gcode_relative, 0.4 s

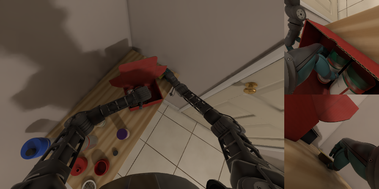R 684 -227 847, 75 30 -60, 48 39 79, 25, tips 15 28 124, 21 67 125, 4 68 125, -12 68 122. L 492 -14 855, 35 52 -78, -17 85 49, 55, tips 15 -11 125, 20 -81 125, 4 -82 124, -12 -80 122. Base. Camera 217 -4 1557, 38 -3 -93, -7 -100 0

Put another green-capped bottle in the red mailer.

T1 G91 G1 X0.0 Y0.0 Z0.0 A0.0 B0.0 C0.0 S29.4
T1 M100 (thumb) -1.1 -1.3 0.5
T2 G91 G1 X-0.1 Y3.4 Z0.0 A0.0 B0.0 C0.0 S40.5
T2 M100 (thumb) 1.4 -0.3 -0.9
